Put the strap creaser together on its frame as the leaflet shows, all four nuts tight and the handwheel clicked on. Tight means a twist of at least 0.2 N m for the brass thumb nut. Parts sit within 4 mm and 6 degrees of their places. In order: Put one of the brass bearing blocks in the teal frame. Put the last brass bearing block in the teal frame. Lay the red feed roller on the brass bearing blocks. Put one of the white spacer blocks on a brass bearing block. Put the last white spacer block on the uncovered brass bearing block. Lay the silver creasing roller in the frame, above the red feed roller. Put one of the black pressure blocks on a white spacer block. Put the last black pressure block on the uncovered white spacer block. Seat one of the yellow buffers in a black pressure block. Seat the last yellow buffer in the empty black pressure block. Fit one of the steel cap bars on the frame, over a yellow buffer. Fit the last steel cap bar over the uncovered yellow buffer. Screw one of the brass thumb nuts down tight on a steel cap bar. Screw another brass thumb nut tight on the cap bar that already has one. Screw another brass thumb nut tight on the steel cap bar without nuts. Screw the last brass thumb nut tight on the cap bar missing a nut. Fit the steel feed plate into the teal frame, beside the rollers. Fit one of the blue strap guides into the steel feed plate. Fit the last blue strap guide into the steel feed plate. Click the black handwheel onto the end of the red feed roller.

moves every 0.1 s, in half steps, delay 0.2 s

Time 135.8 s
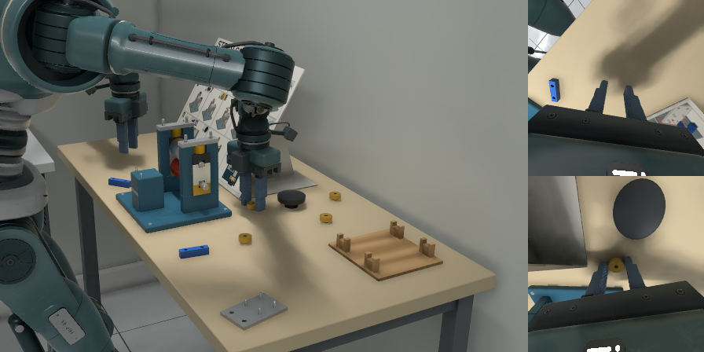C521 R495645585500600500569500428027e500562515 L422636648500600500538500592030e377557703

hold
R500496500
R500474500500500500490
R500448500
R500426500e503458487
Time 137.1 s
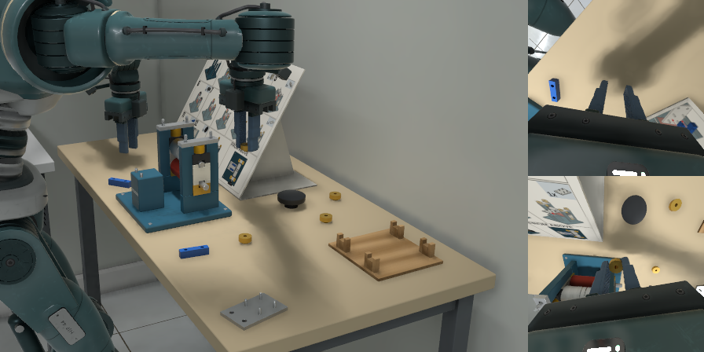C521 R489610587500600500576500436022e500545514 L422636648500600500538500592030e377557703

R403460532500452502500e502470563
R401464532500452502500
R402466530500452502500
R406472529500454500500
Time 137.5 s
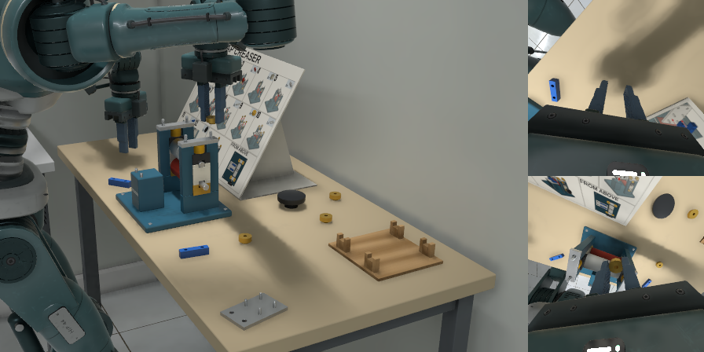C521 R469600593500600500593500464022e501539527 L422636648500600500538500592030e377557703

R414484527500460500500
R447508518500474502500
R479530507
R496530501500498502500
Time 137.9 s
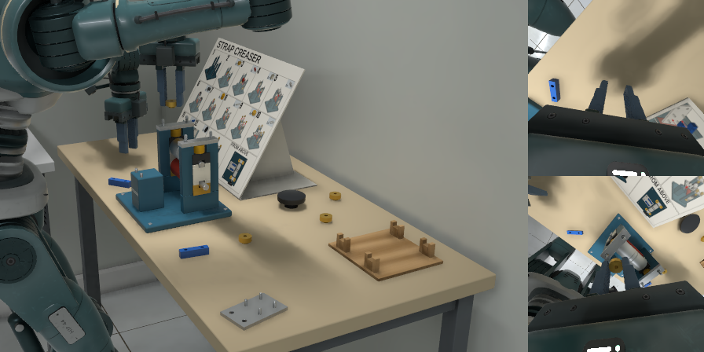C521 R452596598501600499600499492022e499536540 L422636648500600500538500592030e377557703

R500516500
hold
hold
hold
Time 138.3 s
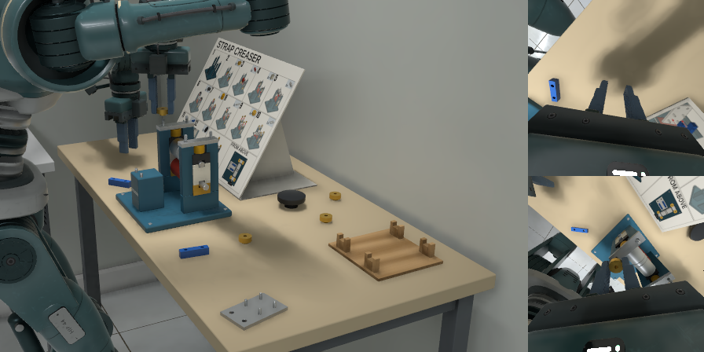C521 R449600599499600500600501497022e499539542 L422636648500600500538500592030e377557703

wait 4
R500502498
R500506498498500498500
R498510498
R498512498
R500512498
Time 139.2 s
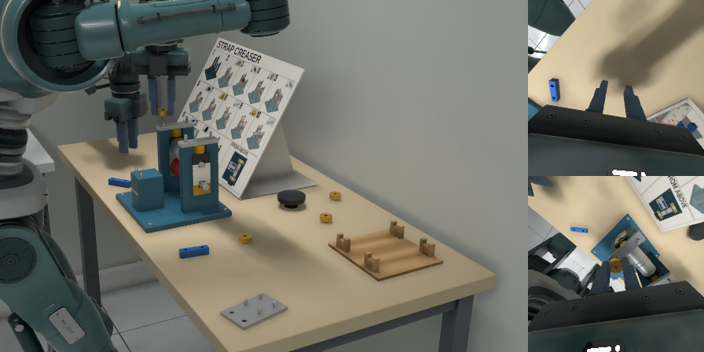C521 R449601598500600499600500497022e499539542 L422636648500600500538500592030e377557703

R500510500
R500510500
R500510500
R500510500
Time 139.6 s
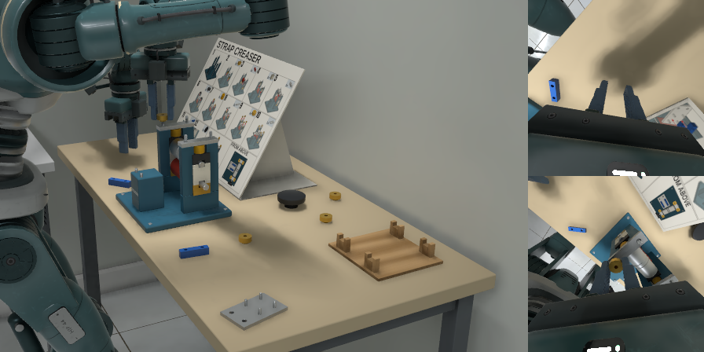C521 R449604598500600499600500497022e499541543 L422636648500600500538500592030e377557703

R500512500
R500500500
hold
hold
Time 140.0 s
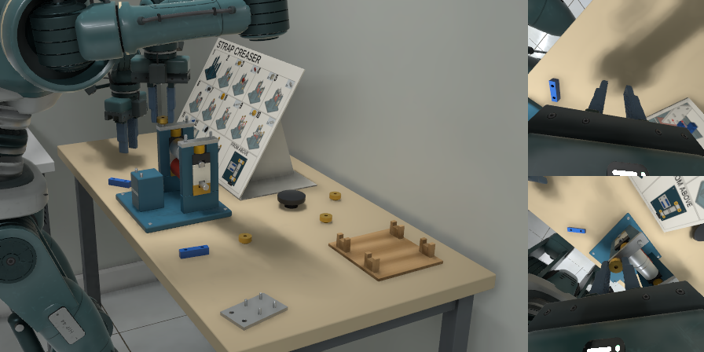C521 R449605598500600499600500497022e499541543 L422636648500600500538500592030e377557703

hold
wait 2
R500500500500540500500
R500500500500580500500
R500500500500598500500
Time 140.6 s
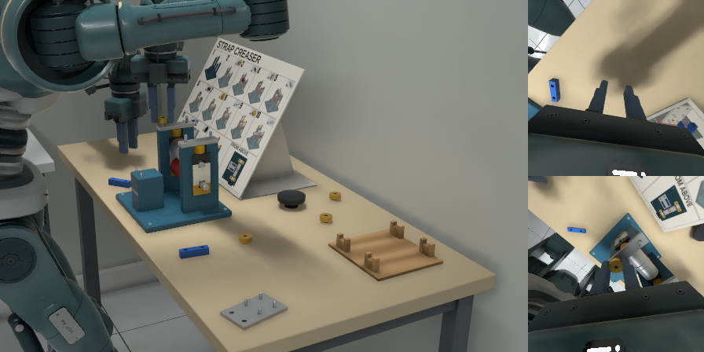C521 R449605598500600499600500497022e499541543 L422636648500600500538500592030e377557703

R500500500500598498500
R500500500500600498500
R498500500500600498500e500492502
R498500500500598498500
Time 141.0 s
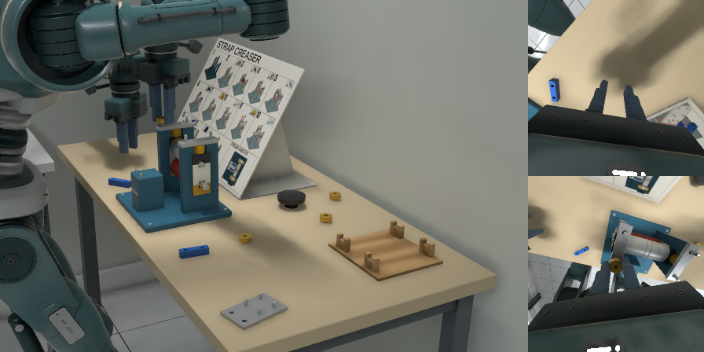C521 R449605598500600499572499430022e499541543 L422636648500600500538500592030e377557703

R498500500500598498500
R498500500500600498500e498490502
R498500500500594500500
R498500500500558500500
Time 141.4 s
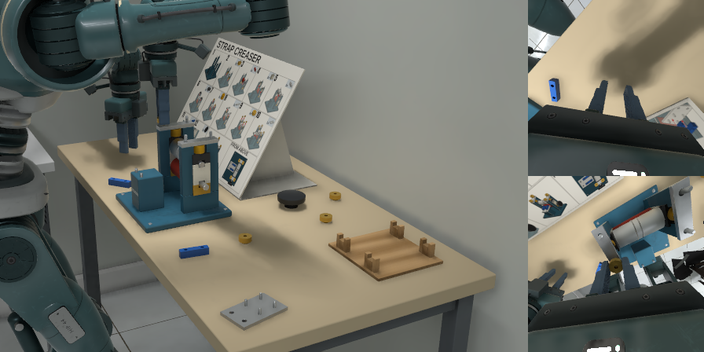C521 R449605598500600499517499401022e499540543 L422636648500600500538500592030e377557703

R498500502500522500500
hold
hold
R498500502500450500514
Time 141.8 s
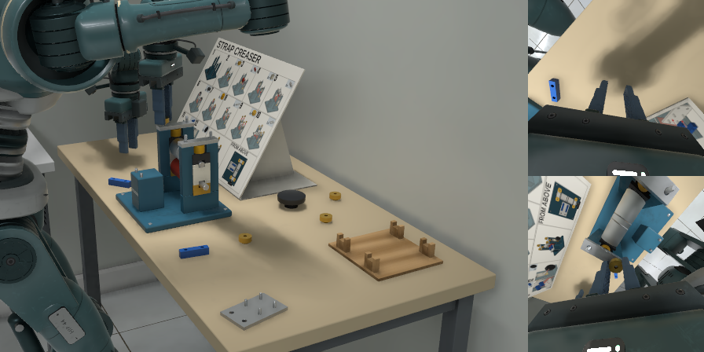C521 R449605598500600499472499404022e499539543 L422636648500600500538500592030e377557703

R498500502500402500510
R498500500500380500500
R500500498500380500500
R500500500500380500500
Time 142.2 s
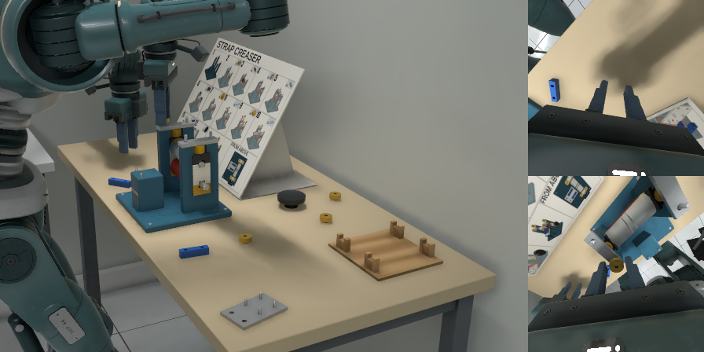C521 R449605599500600499517499401032e499540543 L422636648500600500538500592030e377557703

R500500500500380500500e500500500
R500500500500380500500
R500500500500380500500
R500500500498380500500
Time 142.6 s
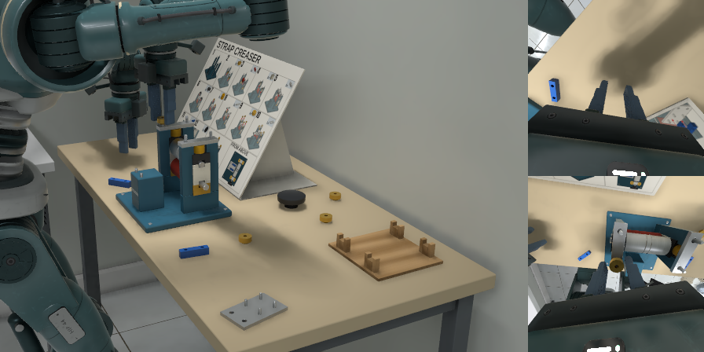C521 R449605598500600499581499442032e499541543 L422636648500600500538500592030e377557703

R502500500498380500500
R500500500500380502500
R500500500500380502500
R500500500500380500500e500498500
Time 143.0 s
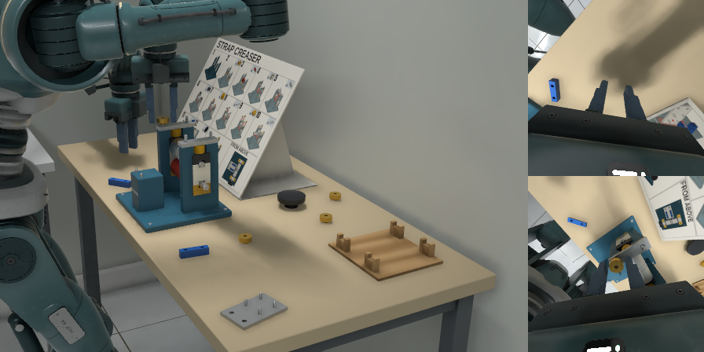C521 R449605598501600498597500526032e499542543 L422636648500600500538500592030e377557703

R500500500500380500500
R500500500498380500500
R500500500498378500500
R500500500500380502500
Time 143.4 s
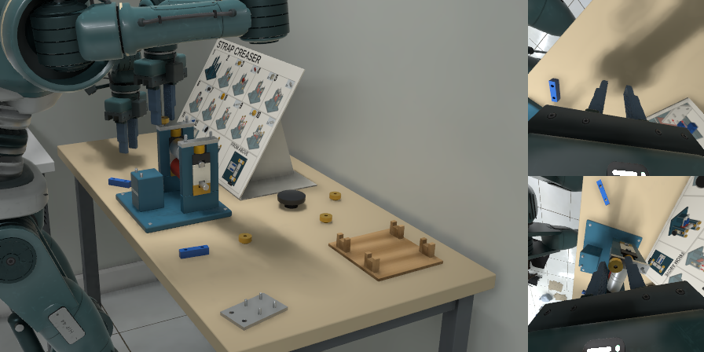C521 R449605598501600499531501595032e499543543 L422636648500600500538500592030e377557703

R500500500500380502500
R500500500500380500500
R500500500500380500500
R500500500498380500500e502500500
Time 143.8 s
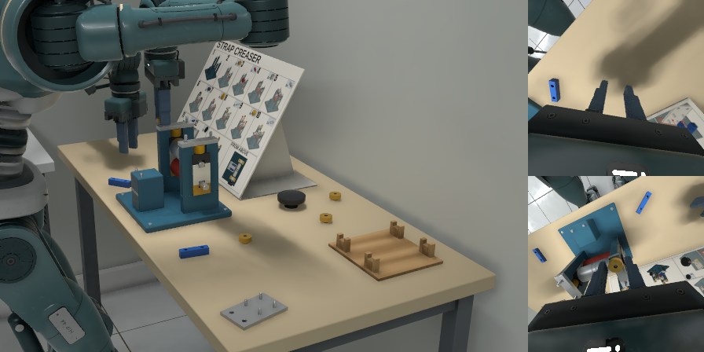C521 R449605598500600499456501590032e499544543 L422636648500600500538500592030e377557703

R500500500498380500500
R500500500500380500500
R500500500500396500481
R500500500500476500500
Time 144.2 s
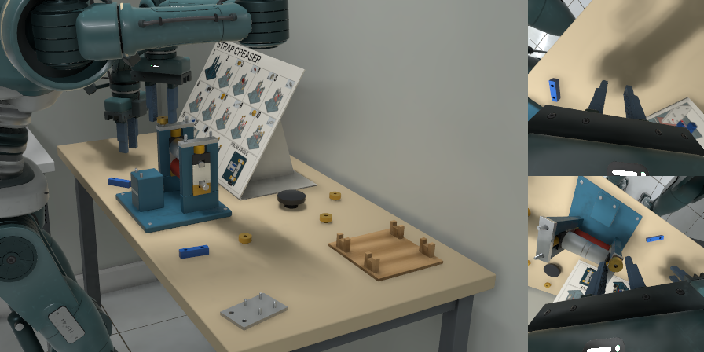C521 R449605598500600499403501523032e499545543 L422636648500600500538500592030e377557703

R500500500500566500500e500496500
R500500500500612500500
R500500500500620500500
R500500500500622500500e498492500
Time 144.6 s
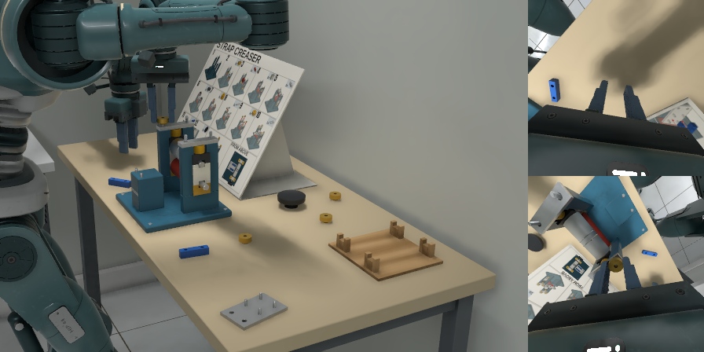C521 R449605598500600499401501514024e499545543 L422636648500600500538500592030e377557703

R500500500500622498500
R500500500500620498500
R500500500502620498500
R500500500500622498500
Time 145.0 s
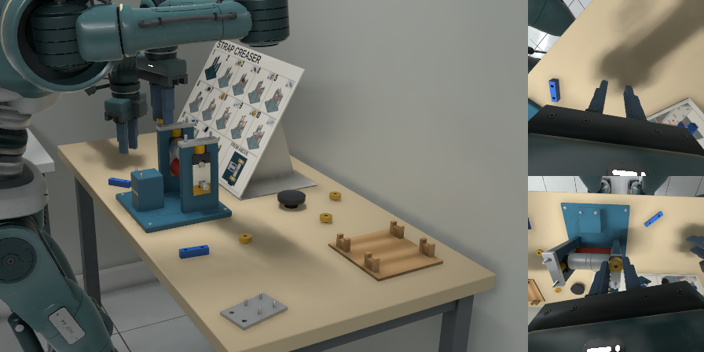C521 R449605598500600498440501580024e499544543 L422637648500600500538500592030e377557703

R498500500500620498500
R498500500500620498500e500494502
R498500500500620500500
R498500502502620500500
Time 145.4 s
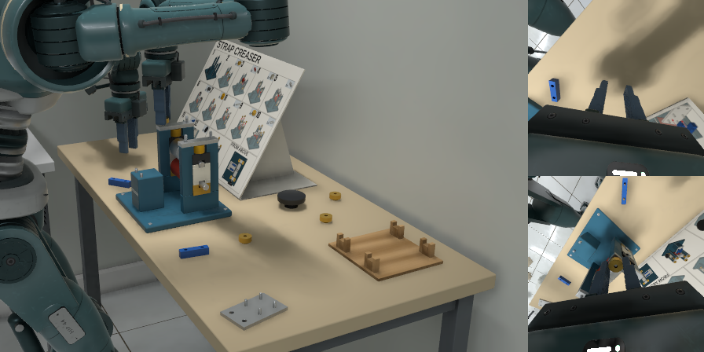C521 R449605598500600499534501594024e499543543 L422636648500600500538500592030e377557703

R498500502502622498500e498488502
R498500502500620498500
R500500502502620498500
R500500502502622498500
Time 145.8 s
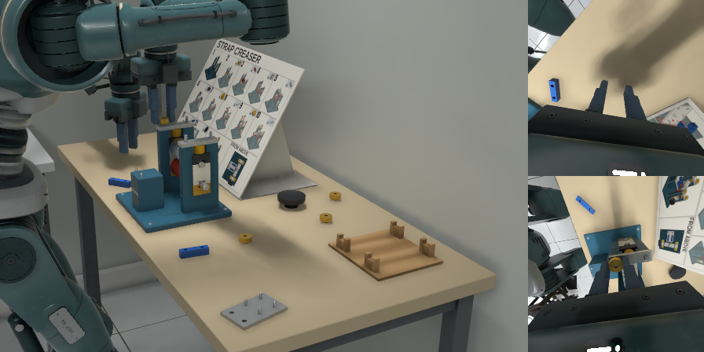C521 R449605598500600498594500534024e499542543 L422637648500600500538500592030e377557703

R500500502502620498500
R500500502502620498500
R500498502500620498500
R500498502500620498500e498486502
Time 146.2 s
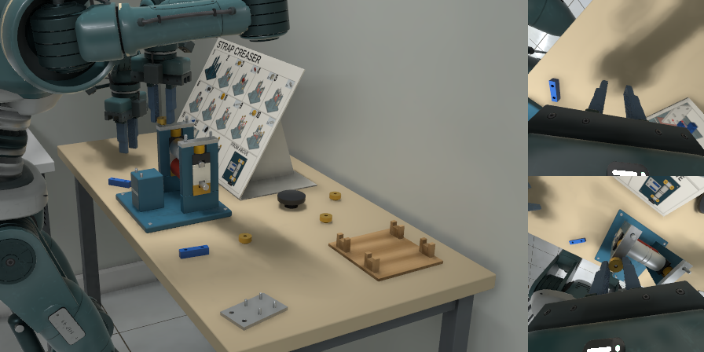C521 R449605598500600499591500458024e499542543 L422636648500600500538500592030e377557703

R500498502500622498500
R500498502500622498500
R500498502500612498500
R500498502500570498500
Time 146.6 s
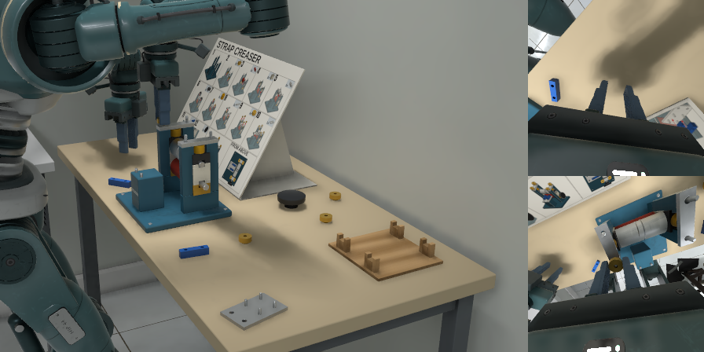C521 R449605598500600499525499403024e499540543 L422636648500600500538500592030e377557703

hold
R500498502500504500500
hold
R500498502500492500515
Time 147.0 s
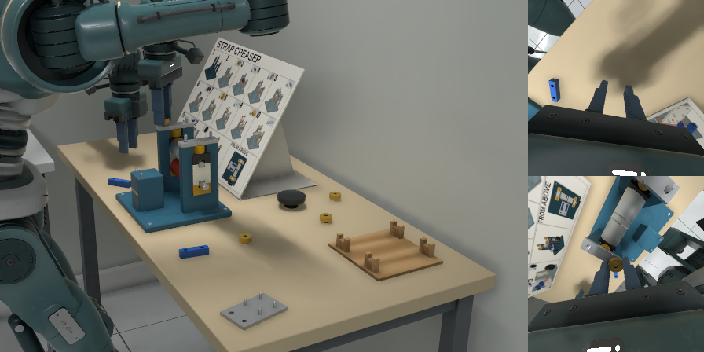C521 R449605598500600499472499404024e499539543 L422636648500600500538500592030e377557703

R500498502500452500508
R500500500500406500500
R500500498500384500500
R500500498498380500500e502502500
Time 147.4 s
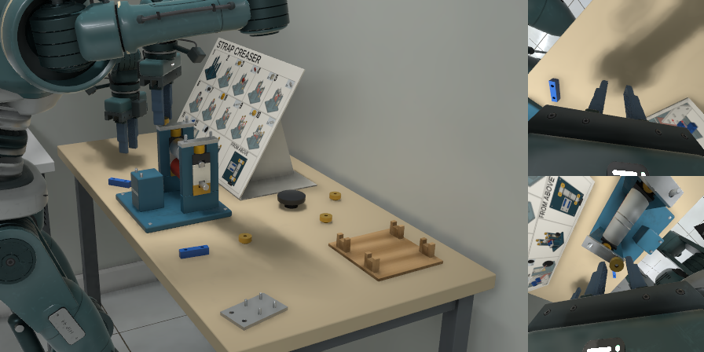C521 R449605599500600499495499400039e499540543 L422636648500600500538500592030e377557703

R500500500498380500500
R500502500500380500500
R500502500500380500500
R500500500500380500500
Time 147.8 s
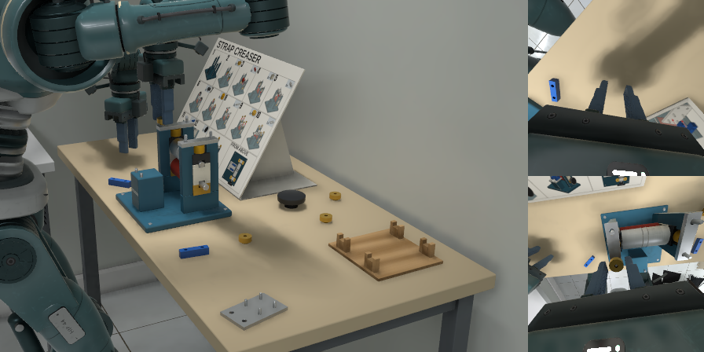C521 R449605598500600498574499433032e499541543 L422636648500600500538500592030e377557703

R500500500500380502500
R500500500500378502500e500498498
R500500500500380500500
R500498500500380500500
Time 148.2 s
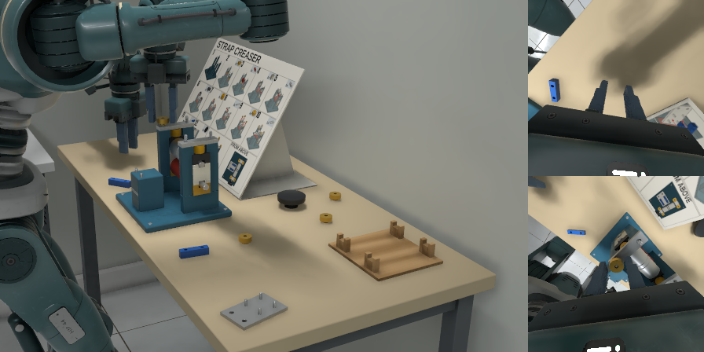C521 R449605598500600499600500503032e499542543 L422636648500600500538500592030e377557703

R500500500498378500500
R502500500498378500500
R500500500500380502500
R500500500500380502500
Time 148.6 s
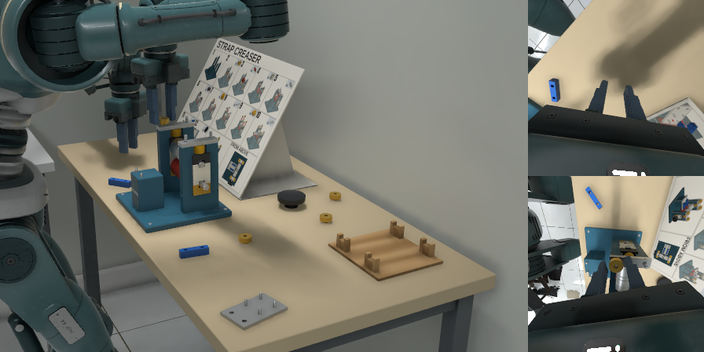C521 R449605598501600498552501586032e499543543 L422636648500600500538500592030e377557703

R500500500500380500500
R500500500500380500500
R500500500498380500500e502500500
R500500500498378500500
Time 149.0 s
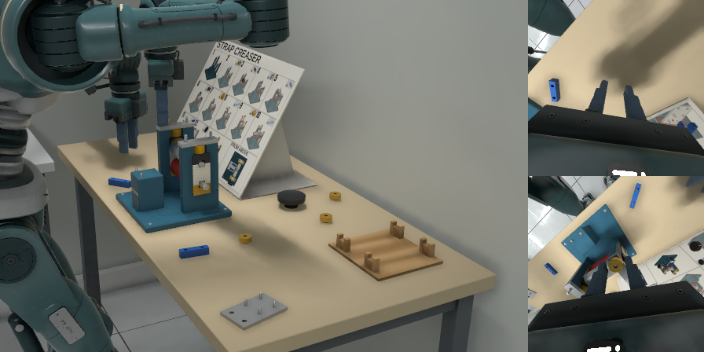C521 R449605598500600499467501594032e499544543 L422636648500600500538500592030e377557703

R500500500500380500500
R500502500500380500500
R500500500500382500500
R500500500500396500481
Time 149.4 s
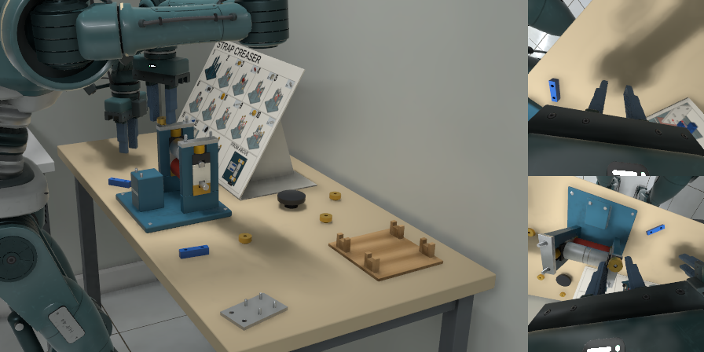C521 R449605598500600499410501543032e499545543 L422636648500600500538500592030e377557703

R500500500500476500500
R500500500500566500500e502492498
R500500500500612500500
R500500500500620500500
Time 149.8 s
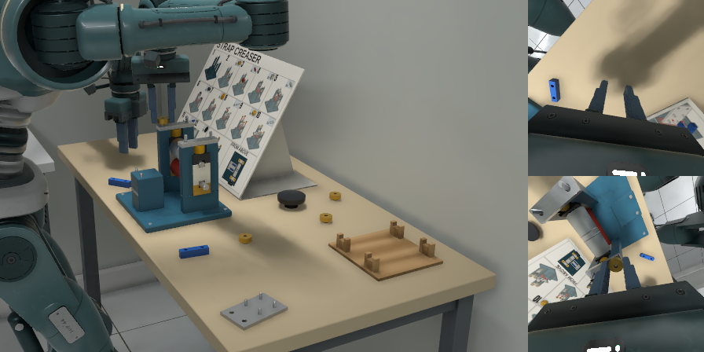C521 R449605598501600499400501494023e499545543 L422636648500600500538500592030e377557703

R500500500500622500500
R500500500500622500500
R500500500500620500500e498490500
R500500500500620498500
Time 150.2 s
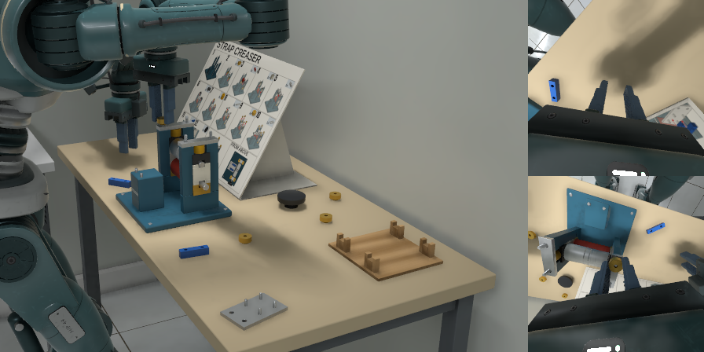C521 R449605598500600499431501573022e499545543 L422636648500600500538500592030e377557703

R500500500500620498500
R498500500502620498500
R498500500502622498500
R498500500500620500500
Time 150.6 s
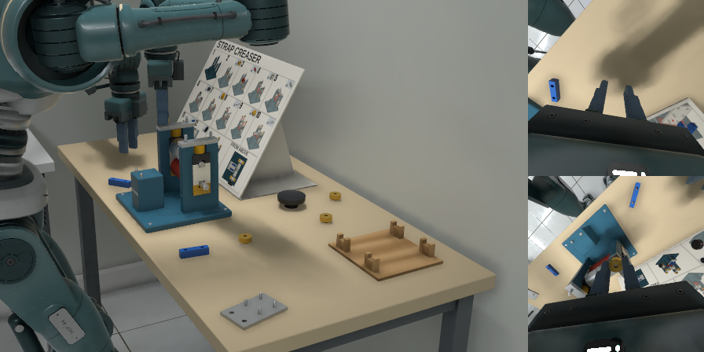C521 R449605598500600498512501599022e499543543 L422636648500600500538500592030e377557703

R498500502500620500500
R498500502502620498500e500494502
R500500502502620498500
R500500502502620500500e498492500
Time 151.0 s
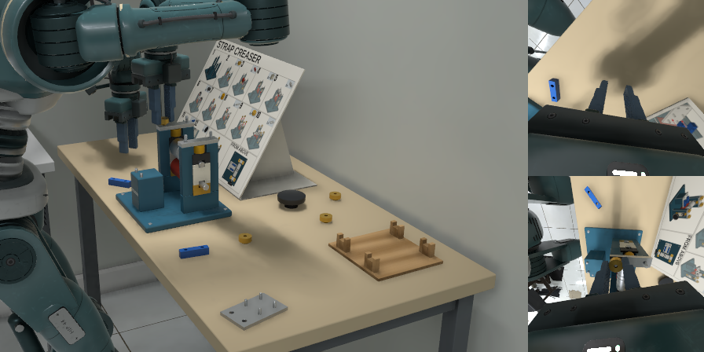C521 R449605598500600498585501553022e499543543 L422636648500600500538500592030e377557703

R500500502502622498500
R500500502500620498500
R500500502500622498500
R500500502502620498500e498492502
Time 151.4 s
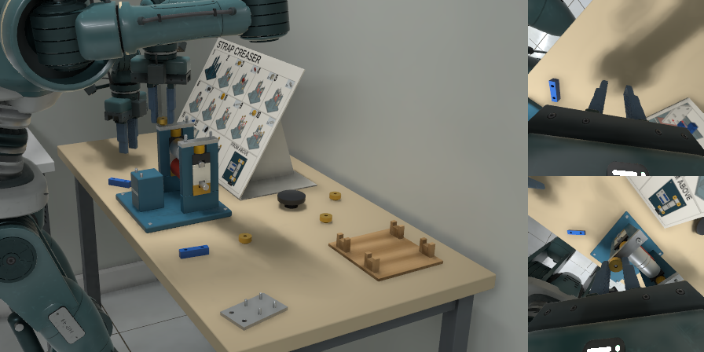C521 R449605598500600499595499468022e499542543 L422636648500600500538500592030e377557703

R500500502500620498500
R500500502500622498500
R500500502500622498500e498490502
R500500502500612498500
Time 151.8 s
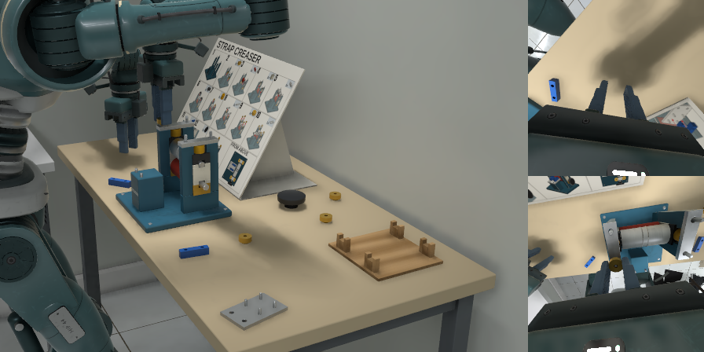C521 R449605598500600499546499411022e499541543 L422636648500600500538500592030e377557703

R500500502500572498500
hold
R500500502500504500500
hold
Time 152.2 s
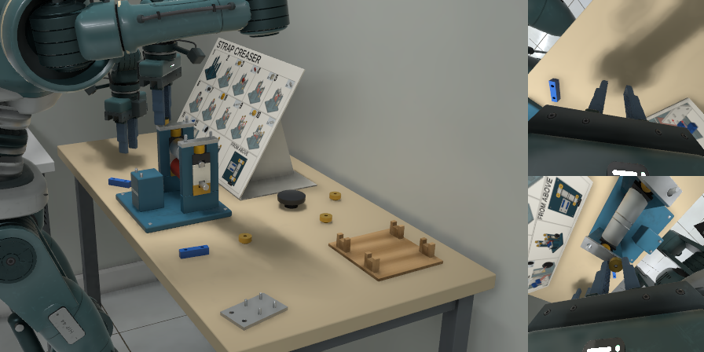C521 R449605598500600499472499404022e499540543 L422636648500600500538500592030e377557703

R500500502500492500515
R500500502500450500510
R500500500500406500500
R500500498500382500500
